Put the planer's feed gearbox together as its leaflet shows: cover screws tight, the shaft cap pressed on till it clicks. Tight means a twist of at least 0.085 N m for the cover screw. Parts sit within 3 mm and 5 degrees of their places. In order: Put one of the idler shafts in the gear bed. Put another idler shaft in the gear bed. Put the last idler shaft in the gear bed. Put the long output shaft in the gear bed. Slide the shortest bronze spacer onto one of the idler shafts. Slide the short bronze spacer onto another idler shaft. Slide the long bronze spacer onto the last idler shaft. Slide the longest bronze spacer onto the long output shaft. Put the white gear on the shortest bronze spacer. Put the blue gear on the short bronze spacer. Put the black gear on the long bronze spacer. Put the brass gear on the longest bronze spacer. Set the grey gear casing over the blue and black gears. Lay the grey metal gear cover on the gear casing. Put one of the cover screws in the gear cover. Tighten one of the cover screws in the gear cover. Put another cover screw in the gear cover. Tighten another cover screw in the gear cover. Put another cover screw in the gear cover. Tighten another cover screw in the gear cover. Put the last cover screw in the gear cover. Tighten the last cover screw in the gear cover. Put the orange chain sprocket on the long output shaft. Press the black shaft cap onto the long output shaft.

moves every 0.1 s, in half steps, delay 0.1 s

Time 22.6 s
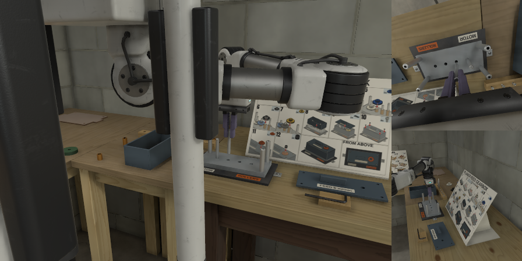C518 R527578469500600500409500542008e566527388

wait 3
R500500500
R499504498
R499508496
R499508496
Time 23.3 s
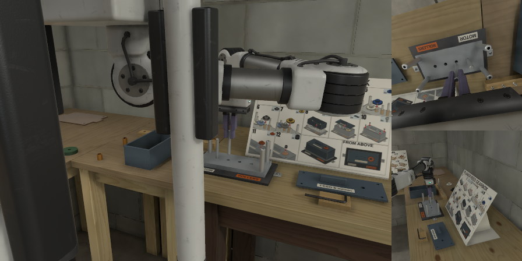C518 R527579469500600499409500542008e566528388

R498508497503500500500
R498510497
R499510498
R499510498
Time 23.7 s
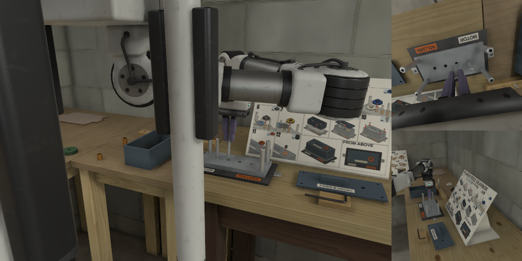C518 R527581468500600501409500542008e565529386

R499510498e500496497
R500510500
R500508500
R500510500
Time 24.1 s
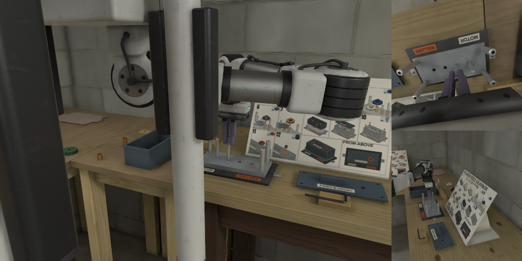C518 R527583468500600501409500542008e565529386

R500510500
R500510500
R500508500
R500508500
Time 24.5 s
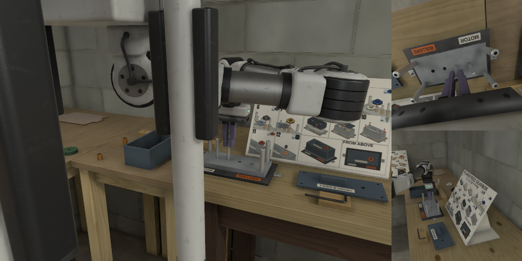C518 R526585468500600501409500542008e565530386

R500506500
hold
hold
R500504500498500501515
R500504500498500501508
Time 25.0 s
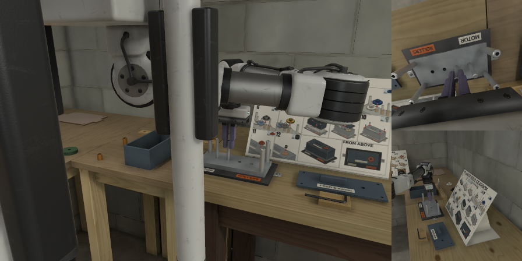C518 R526586468500600501409500542008e565531386

hold
hold
hold
hold
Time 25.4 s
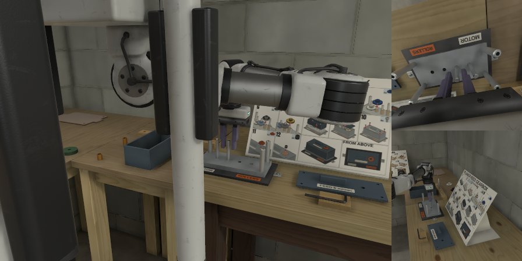C518 R527587468500600500409500542024e565531386

hold
hold
hold
hold
R500486500
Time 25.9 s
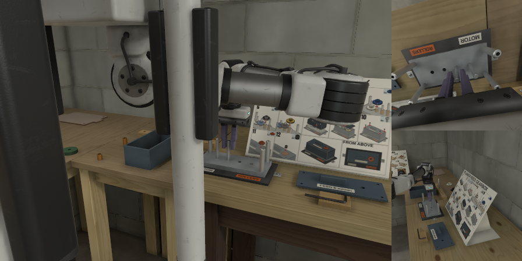C518 R526587468500600500409500542016e565531386

R500472500500500500509
R498450501500502500500
R495434506
R482440520500506500500
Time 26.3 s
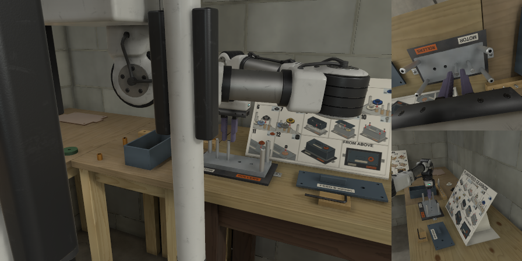C518 R526579468500600500410500543016e565529386

R468456535500512500500e506468560
R452474549500518500500e504472581
R443486561500522500500e500476596
R438494564500524500500
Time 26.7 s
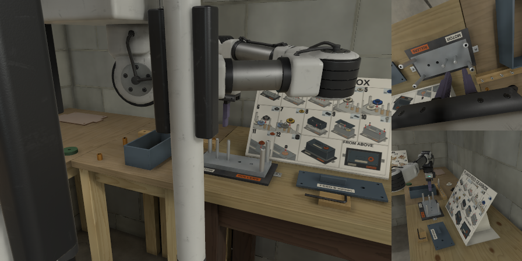C518 R518570476500600500415500552025e567522398

R436494565500524500500
R436492565500524500500
R439492566500524500500
R439492566500524500500e472484591
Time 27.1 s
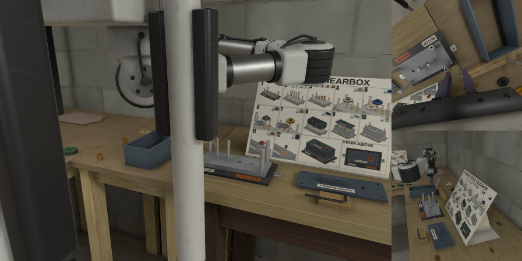C518 R504569491500600500425500567025e564519420

R438494564500524500500e467482588
R436494565501522502500e463488583
R436492565503522500500e456492583
R437492567502524499500e451488582
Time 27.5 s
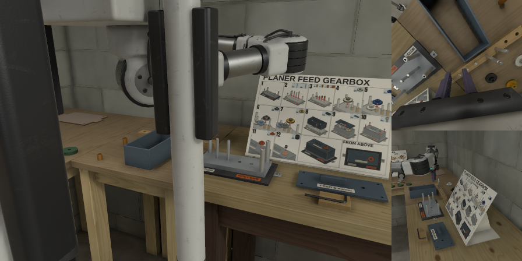C518 R491567505500600500438500579025e557516440

R439492566500524500500e447490577
R439492566500524500500e445490571
R438494564503522500500e445490564
R441498559503520500500
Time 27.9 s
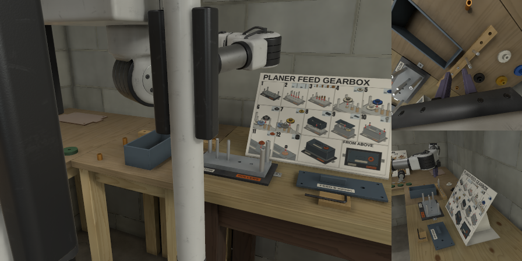C518 R477565520500600499454501589025e546513457

R450508553500518500500
R465528540500514500500
R476548525503510500500
R488546511
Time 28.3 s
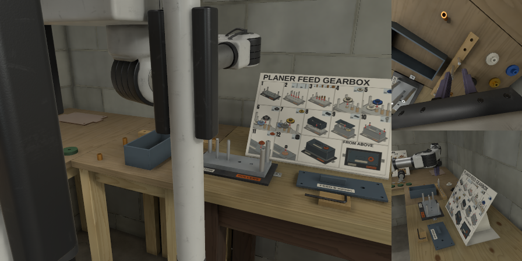C518 R467569530500600499465501594025e535514468

R496532505
R500516500500500500500
R500506500e498498501
Re498496501
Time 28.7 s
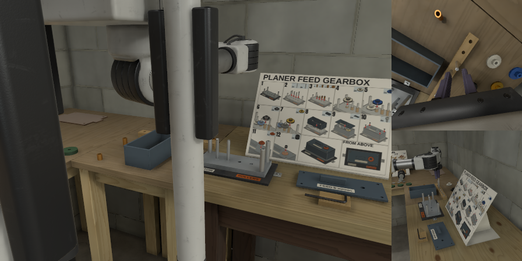C518 R466575530500600500466500594025e534518470

R500500500
hold
hold
hold
R500512500
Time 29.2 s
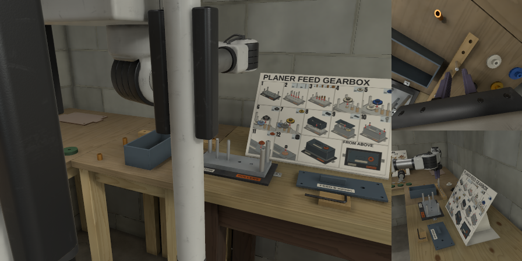C518 R466575531500600500466500594025e534518470

R500526500
R501540502
R500546500e500520503
R498542501e500516503
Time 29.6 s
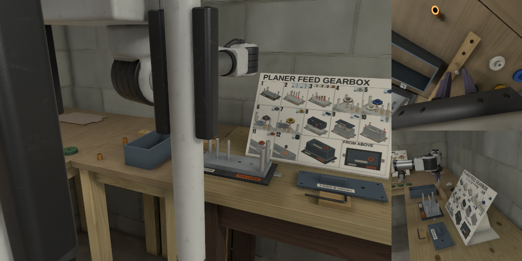C518 R467582531500600500466500594025e534521470

R498530501e498510501
R500516500
hold
hold
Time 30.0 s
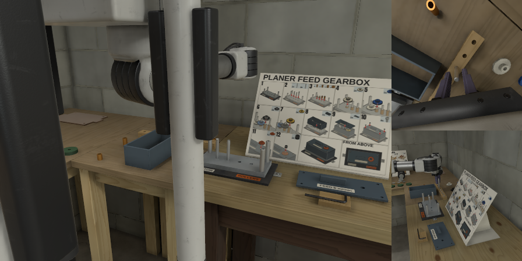C518 R466587531500600500466500594025e533523470

R500500500500500500474
hold
hold
hold
hold
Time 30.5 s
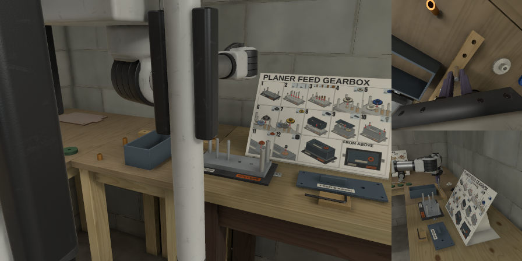C518 R466587531500600500466500594009e533523470

hold
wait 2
R500488500
R500472500
R500450500
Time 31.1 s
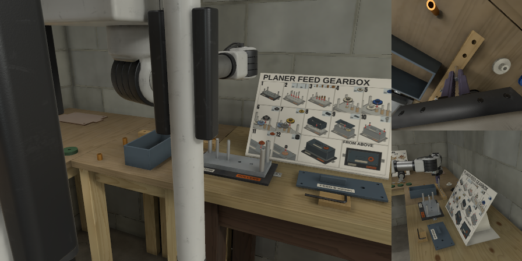C518 R466586531500600500466500594008e533523470

R502428499
R505410497e503450493
R507402493500498500500e505442489
R515406487500494500500
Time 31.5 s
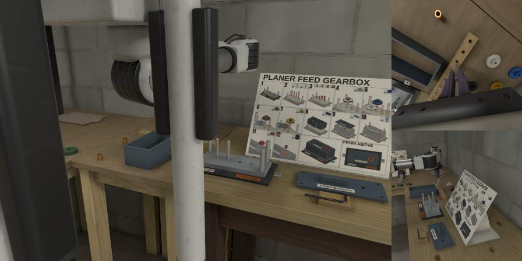C518 R467572530500600501466499594008e534516469

R524422478499492498500
R534454468497490500500
R541480461498486501500
R551498451500482500500
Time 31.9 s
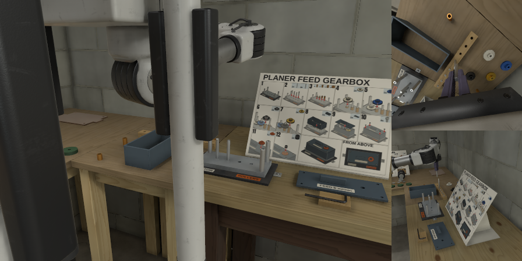C518 R472555526500600500461500592008e538508465

R561504441500480500500e556504438
R566504438498480501500e558506429
R566504438498480501500e552510428
R563506437499478498500e548514426
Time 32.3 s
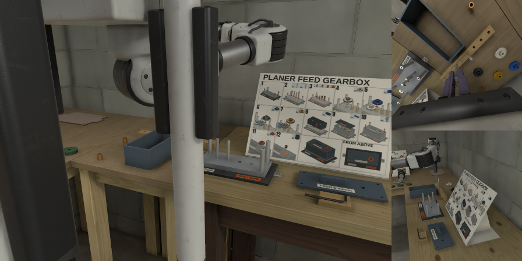C518 R484555514500600501448499585008e549509452

R565506436499478498500e546514420
R565504436500478500500e543516415
R566504438498478501500e535518418
R565506439497478500500e533520415
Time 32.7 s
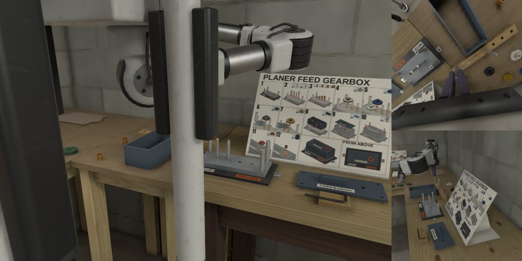C518 R498557500500600501435499576008e559513434

R565506439500480500500e526496405
R566504438500480500500e520480397
R565504436499478498500e515494401
R566506438499478498500e510514407
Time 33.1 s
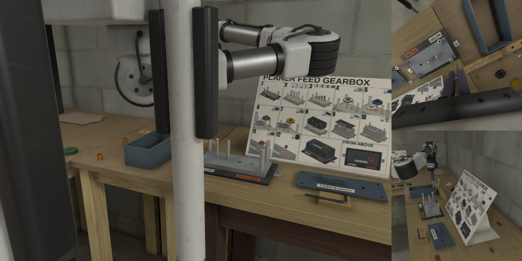C518 R513558487500600501423499564008e565513414

R565506439500480500500e504520409
R561504441500480500500e499518412
R556510445500482500500e493502414
R547530456500486500500e489492427
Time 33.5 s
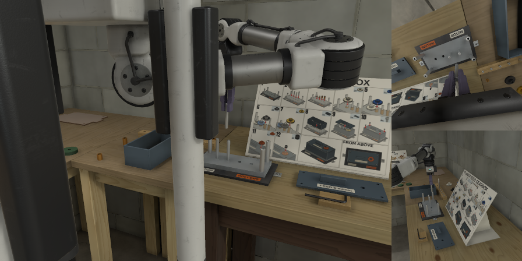C518 R527559473500600501414499551008e566517393

R536550467499488498500e492506444
R524568478499492498500e496532464
R513576488500496500500
R504558495
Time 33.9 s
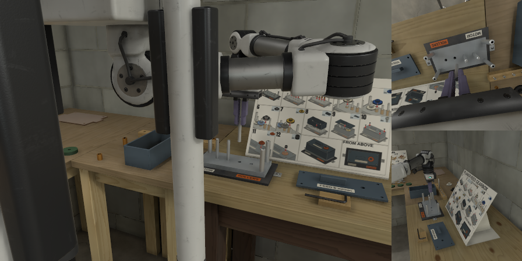C518 R535569466500600500410500543008e564519380

R499534498
R500516500
R500508500
hold
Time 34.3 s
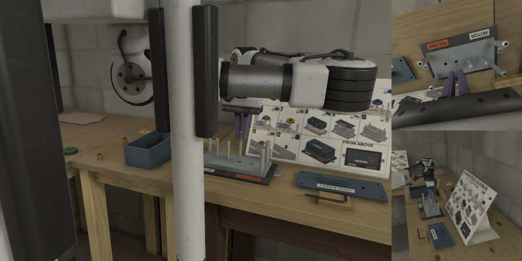C518 R535578465500600500409500543008e564525379

hold
R500498500
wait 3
R500502500
R499506498
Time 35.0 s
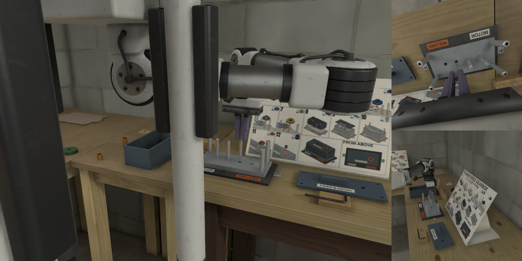C518 R535578465500600500410500543008e564525379

R498508497
R498510497
R498510497
R499510496e499496496
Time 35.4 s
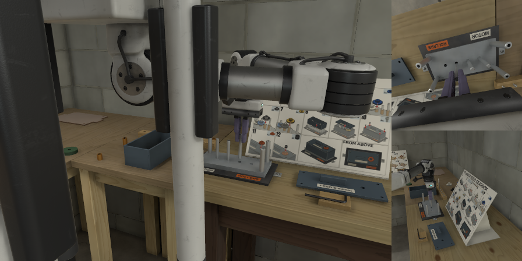C518 R535580464500600500410500543008e564526379

R500510497
R499510498
R500510500
R500512500
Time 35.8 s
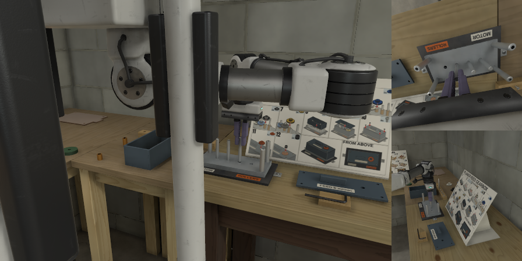C518 R535583464500600500410500543008e564526378

R500510500
R500510500
R500510500
R500510500
